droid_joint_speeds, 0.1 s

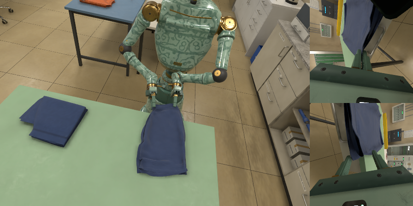R joints 13 32 -58 103 -28 -48 2, 448 -108 814, 87 25 -42, 42 7 90, 62. L joints 60 7 -125 97 33 -125 83, 410 29 826, 91 6 -41, -41 -8 -91, 4. Torso joints 374. Base. Camera 1276 -112 1756, -68 1 -74, -14 98 14

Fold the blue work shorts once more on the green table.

[0.08, -0.08, 0.00, -0.14, 0.01, 0.06, -0.02, 0.43, 0.00, 0.00, 0.00, 0.00, 0.00, 0.00, 0.00, 1.00, 0.000, 0.000, 0.000, 0.00]
